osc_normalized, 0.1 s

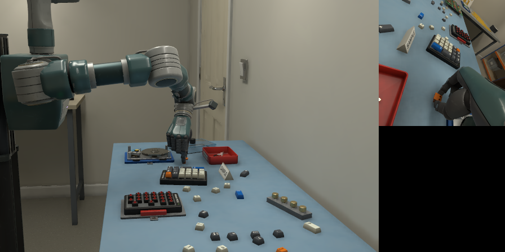R 487 31 871, 1 0 -100, -33 -95 0, 3, tips 15 33 124, 16 58 126, 7 44 67, -9 40 59, -21 39 53. Base. Camera 297 -1285 1246, 15 97 -20, 99 -15 1

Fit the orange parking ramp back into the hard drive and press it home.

[0.000, -0.002, 0.005, 0.000, 0.000, 0.000, 1.00, 0.000, 0.000, 0.000, 0.000, 0.000, 0.000, 0.000, 0.000, 0.000, 0.000, 0.000, 0.000, 0.000, 0.000, 0.000, 0.000, 0.000, 0.000]
